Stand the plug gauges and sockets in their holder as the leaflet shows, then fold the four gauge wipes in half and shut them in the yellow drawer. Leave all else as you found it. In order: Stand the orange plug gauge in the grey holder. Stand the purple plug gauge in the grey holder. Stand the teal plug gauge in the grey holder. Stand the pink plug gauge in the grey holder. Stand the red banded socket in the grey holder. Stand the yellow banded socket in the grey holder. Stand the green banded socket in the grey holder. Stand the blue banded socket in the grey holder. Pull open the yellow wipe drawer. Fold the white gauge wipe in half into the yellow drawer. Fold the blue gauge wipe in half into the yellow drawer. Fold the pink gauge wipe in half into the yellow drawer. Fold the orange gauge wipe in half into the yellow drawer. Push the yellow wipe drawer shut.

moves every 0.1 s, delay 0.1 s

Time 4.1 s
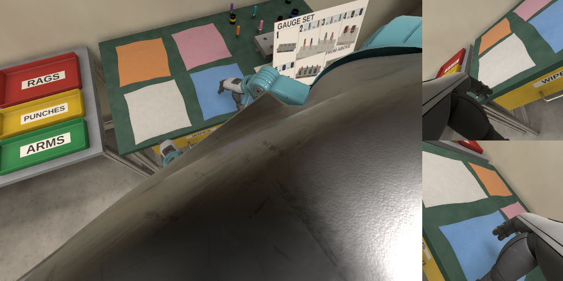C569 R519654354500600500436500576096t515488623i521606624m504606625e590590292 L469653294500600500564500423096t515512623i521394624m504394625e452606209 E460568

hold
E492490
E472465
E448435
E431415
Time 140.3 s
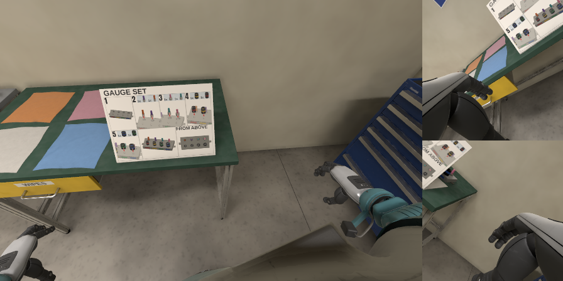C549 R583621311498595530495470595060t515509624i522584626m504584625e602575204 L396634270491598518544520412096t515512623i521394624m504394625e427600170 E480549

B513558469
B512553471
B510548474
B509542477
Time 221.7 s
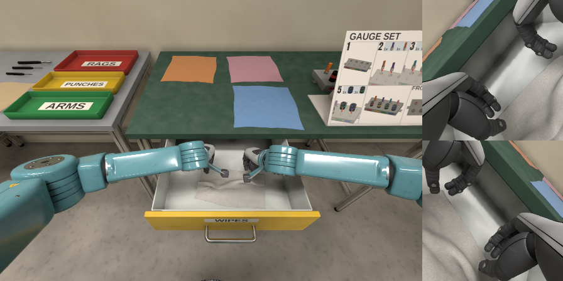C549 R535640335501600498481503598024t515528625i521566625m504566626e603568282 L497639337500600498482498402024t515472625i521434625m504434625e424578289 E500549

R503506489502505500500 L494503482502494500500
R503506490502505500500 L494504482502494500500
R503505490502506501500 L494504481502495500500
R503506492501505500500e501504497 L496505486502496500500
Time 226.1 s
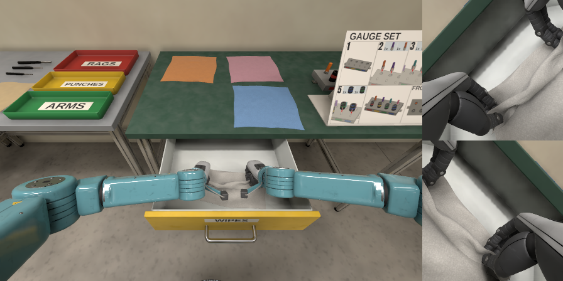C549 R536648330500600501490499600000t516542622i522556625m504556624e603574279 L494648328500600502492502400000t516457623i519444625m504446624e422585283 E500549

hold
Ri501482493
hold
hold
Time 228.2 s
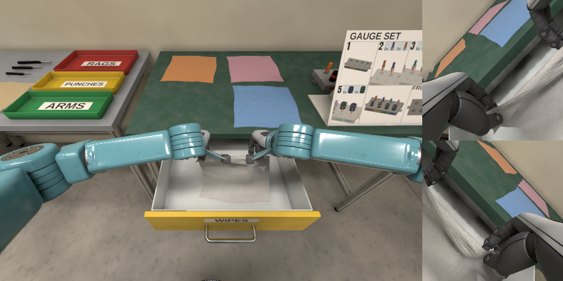C549 R536614336500600501490499600000t514544622i527549624m504556625e607556284 L494614336500600501492501400000t515458623i518444625m504446624e420568293 E500549

R500462500499500500500 L500462500e501482508
R500462500t504522490i493487494m501491496 L500462500499500500500e502481508
R500461501t505522489i495485493 L500461501
R498460501m501491496 L497461501
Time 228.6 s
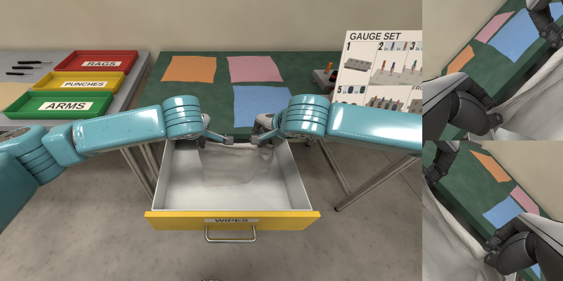C549 R536598336500600500490500600000t511545622i521552625m504555625e608549285 L494598336501600500492500400000t516458623i518444625m504446624e420561296 E500549

R495461501i500483492 L493461501
R492461502 L490461502
R491461503 L489460503
R491460503 L490460503
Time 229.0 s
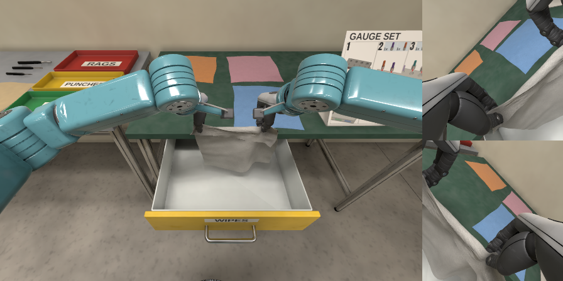C549 R533582337499600500490500600000t510544622i520552625m503557626e605542289 L491582336501600500492500400000t516458623i518444625m504446624e419553298 E500549

R492461502e489477508 L491461502e497476503
R495473501 L493473501
hold
hold
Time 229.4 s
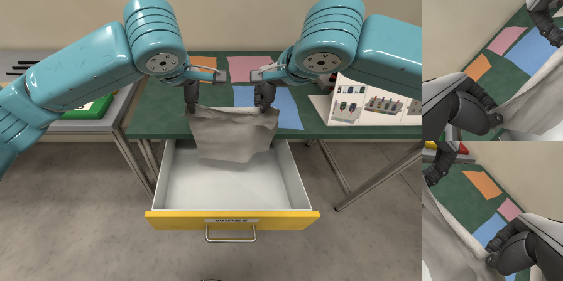C549 R530569338500600500490500600000t510544622i520552625m504557626e602535291 L488569337500600500492500400000t516458623i518444625m504446624e418546299 E500549

R501501501 L500501501
hold
hold
hold
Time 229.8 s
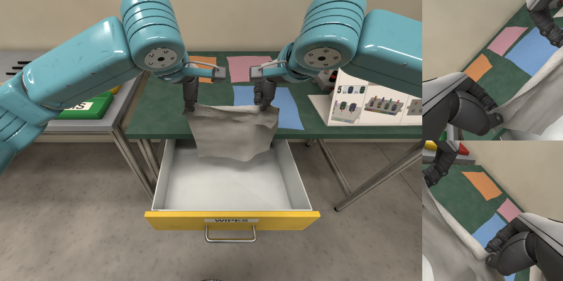C549 R530568338500600500490500600000t510544622i520552625m504557626e602535291 L488568337500600500492500400000t516458623i518444625m504446624e418546299 E500549

hold
hold
hold
hold
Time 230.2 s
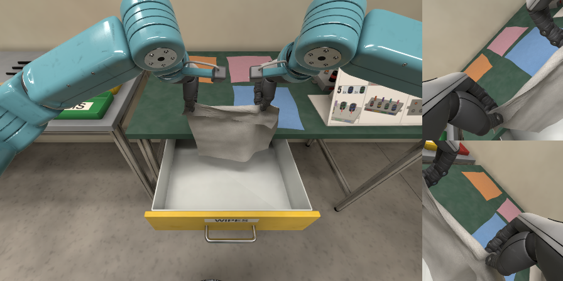C549 R530568338500600500490500600000t510544622i520552625m504557626e602535291 L488568337500600500492500400000t516458623i518444625m504446624e418546299 E500549

hold
hold
hold
hold
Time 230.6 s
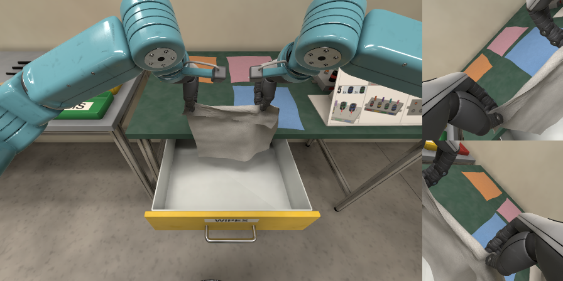C549 R530568338500600500490500600000t510544622i520552625m504557626e602535291 L488568337500600500492500400000t516458623i518444625m504446624e418546299 E500549

hold
hold
hold
hold
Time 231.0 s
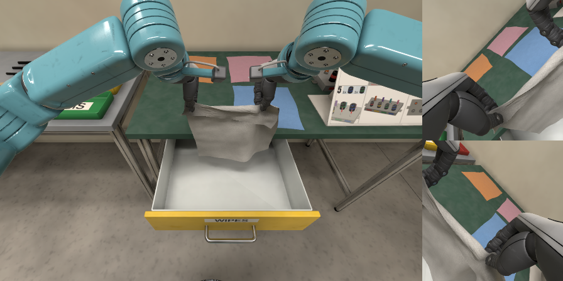C549 R530568338500600500490500600000t510544622i520552625m504557626e602535291 L488568337500600500492500400000t516458623i518444625m504446624e418546299 E500549

hold
hold
hold
hold
hold
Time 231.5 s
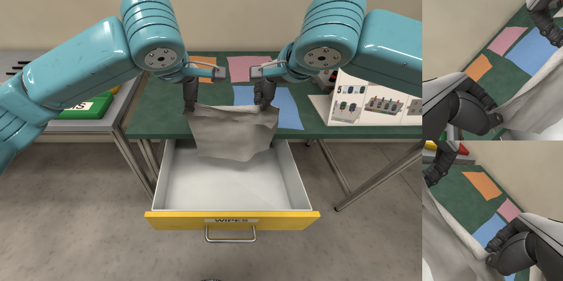C549 R530568338500600500490500600000t510544622i520552625m504557626e602535291 L488568337500600500492500400000t516458623i518444625m504446624e418546299 E500549

hold
hold
R489490509504500500500 L487490509504500500500
R477479518508500500500 L475479518508500500500
R469474523510500500500 L468474523510499499500
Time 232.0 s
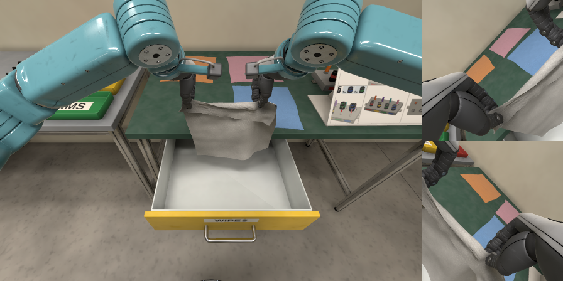C549 R526564341499600505490495599000t510544622i520552625m504557626e597533294 L483564341500600505492506400000t516458623i518444625m504446624e414545298 E500549

R470476524511500501500 L469475524511500499500
R475484530512500502500 L473483530512500499500
R478493536514500502500 L476492537513500499500
R479498540514500501500e479502508 L477498541514500499500
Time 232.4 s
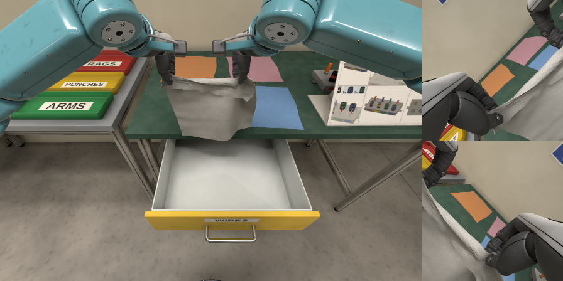C549 R515557354498598521490478597000t510544622i520552625m504557626e587532298 L472557353502598522492522403000t516458623i518444625m504446624e406544294 E500549

R479499541515500501500e480503507 L477499541515500499500
R479498541515500501500e478505507 L477499540515500499500
R480499540515500502500e477508507 L477499540515500499500
R480500541515500502500e475509506 L478499541515500499500e492507494
